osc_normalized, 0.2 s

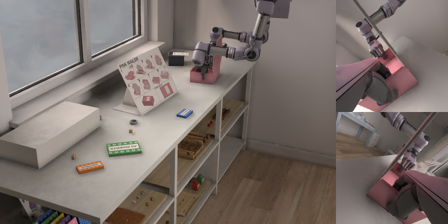R 383 -140 821, 4 19 -98, 3 98 19, 11, tips 14 32 123, 21 57 123, 5 59 123, -12 45 57, -28 40 51. L 396 82 821, 2 -20 -98, 6 98 -19, 8, tips 15 -34 124, 21 -56 123, 5 -58 124, -12 -45 57, -28 -40 51. Base. Camera -43 2796 1793, 22 -89 -41, -97 -24 1

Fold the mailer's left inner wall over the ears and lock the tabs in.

[0.004, 0.006, 0.051, 0.015, 0.000, -0.002, 0.59, 0.006, -0.007, 0.005, 0.006, 0.023, 0.006, 0.000, 0.013, 0.006, 0.000, -0.013, 0.025, 0.006, -0.012, 0.026, -0.001, 0.001, 0.044, -0.003, 0.004, -0.009, 0.84, -0.006, 0.006, 0.000, 0.000, -0.002, -0.001, 0.000, -0.001, 0.000, 0.000, 0.000, 0.000, 0.000, 0.000, 0.000, 0.000, 0.000, 0.000]
